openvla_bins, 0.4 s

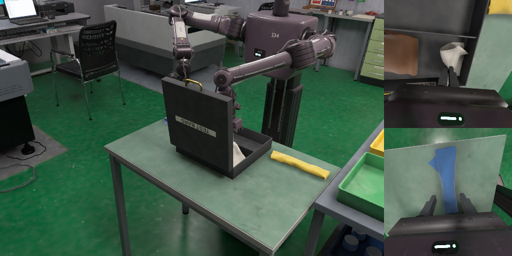R -45 -101 1615, -1 88 48, 68 -35 65, 59. L 156 74 1336, 12 93 34, 75 14 -65, 3. Base. Camera 797, 1 -88 -48

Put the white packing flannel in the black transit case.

128 128 128 128 128 128 136 118 130 141 122 132 126 1 128 128 128
